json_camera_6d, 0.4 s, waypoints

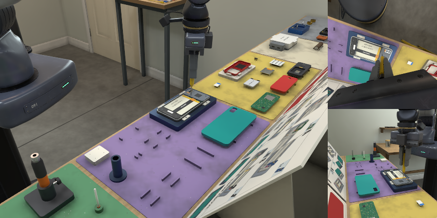R 82 -103 789, 1 84 55, 9 -55 83, 11. Base. Camera 449, -1 -83 -55
{"arm": {"position": [0.082, -0.103, 0.789], "rotation": [-0.996, -0.047, 0.081, 0.094, -0.546, 0.833], "gripper": 0.011}, "base": [0.000, 0.000, 0.000]}

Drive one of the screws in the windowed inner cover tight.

{"arm": {"position": [0.080, -0.102, 0.788], "rotation": [-0.513, -0.468, 0.720, 0.859, -0.284, 0.427], "gripper": 0.000}, "base": [0.000, 0.000, 0.000]}
